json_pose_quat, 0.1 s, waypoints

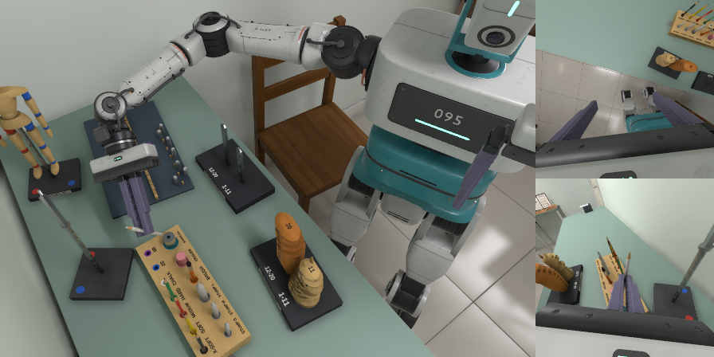R 531 -442 159, 53 64 -56, 60 -75 -29, 6. L 349 129 417, 0 0 -100, 0 -100 0, 128. Base. Camera 761 -12 884, -52 -31 -80, -51 86 0
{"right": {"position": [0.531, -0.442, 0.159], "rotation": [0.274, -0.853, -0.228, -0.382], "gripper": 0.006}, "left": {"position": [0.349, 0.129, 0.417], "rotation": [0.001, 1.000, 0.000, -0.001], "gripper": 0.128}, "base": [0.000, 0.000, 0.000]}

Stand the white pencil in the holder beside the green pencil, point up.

{"right": {"position": [0.544, -0.424, 0.157], "rotation": [0.276, -0.809, -0.270, -0.442], "gripper": 0.000}, "left": {"position": [0.349, 0.128, 0.417]}}
